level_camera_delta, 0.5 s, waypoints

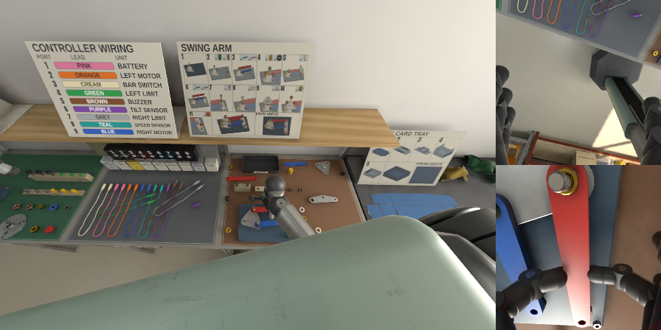R 102 783 268, 1 100 -5, -5 5 100, 17, tips 0 -19 128, 23 77 145, 0 16 131, -23 85 143. L -485 235 133, 0 100 0, 97 0 23, 126, tips 0 76 145, 23 -74 147, 0 -74 147, -23 -74 147. Base. Head -13 56. Camera 1614, 0 83 56, 100 0 0

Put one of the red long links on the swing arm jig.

R500510500500500500485t500511494i500500500m500480487r500501499 L500500500500500500500 B500500500 E501500
